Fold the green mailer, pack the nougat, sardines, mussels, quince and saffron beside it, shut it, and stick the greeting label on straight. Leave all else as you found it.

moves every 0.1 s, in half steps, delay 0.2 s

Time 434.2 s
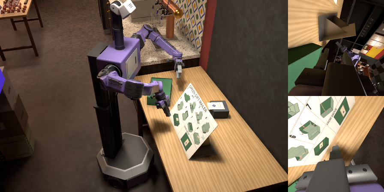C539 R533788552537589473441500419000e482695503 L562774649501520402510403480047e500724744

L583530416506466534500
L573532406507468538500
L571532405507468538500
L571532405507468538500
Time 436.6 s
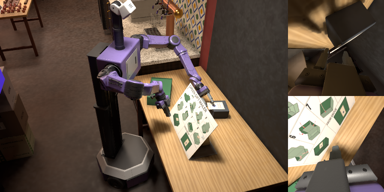C539 R533788552537589473441500419000e482695503 L610801593540543419574433501047e550726692

L506488500
hold
hold
hold
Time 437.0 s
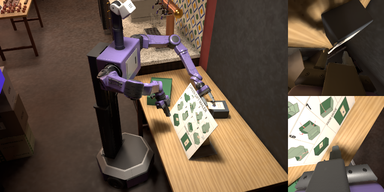C539 R533788552537589473441500419000e482695503 L612798593540543419575433501047e550724691

L503500501500500500460
L503500501499500498460
L504500501499500498460
L505504496500500500489
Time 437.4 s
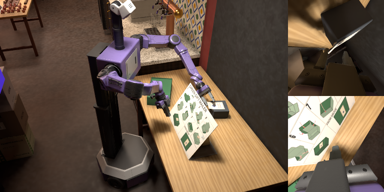C539 R533788552537589473441500419000e482695503 L611798593539543419575434501043e550724691

L501506497
hold
hold
hold
